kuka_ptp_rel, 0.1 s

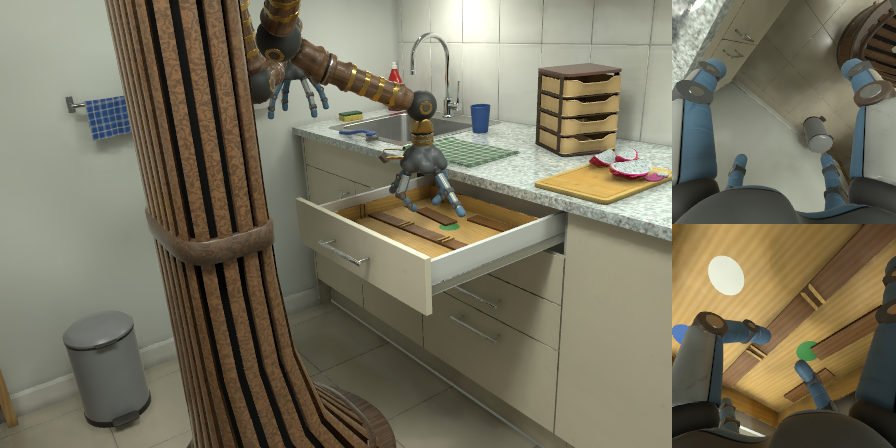R joints -83 53 119 85 -51 -64 -21, 510 0 858, 0 0 -100, 100 1 0, 55, tips 0 -38 168, 146 0 157, 0 37 168, -146 0 157. L joints 45 17 0 98 0 -115 44, 479 642 1070, 0 0 -100, -1 -100 0, 195, tips 0 110 179, 110 0 179, 0 -110 179, -110 0 179. Torso joints 654. Base. Camera -485 -1205 1413, 47 81 -35, 85 -53 -8

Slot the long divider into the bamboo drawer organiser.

R: PTP_REL {A1 0.08, A2 -0.13, A3 0.00, A4 -0.26, A5 0.05, A6 0.13, A7 0.08}
R: GRIP(56.0)
